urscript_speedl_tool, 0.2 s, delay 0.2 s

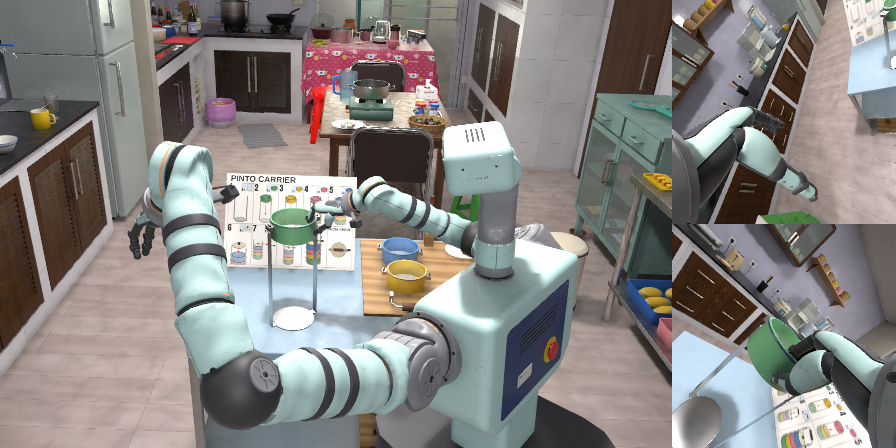R -37 702 1417, -35 92 14, -85 -38 37, 0, tips 12 34 103, 18 44 105, 5 44 105. L -257 468 827, 0 100 0, 74 0 -67, 81, tips 13 10 103, 18 -89 104, 3 -90 105. Base. Camera 988, 1 43 90, 100 -3 0

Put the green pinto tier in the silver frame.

speedl(in_tool([0.002, -0.012, 0.035, 0.00, 0.00, 0.00]), a=5) # right
rq_move(255) # right
set_thumb([0.000, 0.000, 0.000]) # right
set_index([0.000, 0.000, 0.000]) # right
set_middle([0.000, 0.000, 0.000]) # right
speedl(in_tool([0.000, 0.000, 0.000, 0.00, 0.00, 0.00]), a=5) # left
rq_move(0) # left
set_thumb([0.000, 0.000, 0.000]) # left
set_index([0.000, 0.000, 0.000]) # left
set_middle([0.000, 0.000, 0.000]) # left
set_base([0.000, 0.000, 0.00])
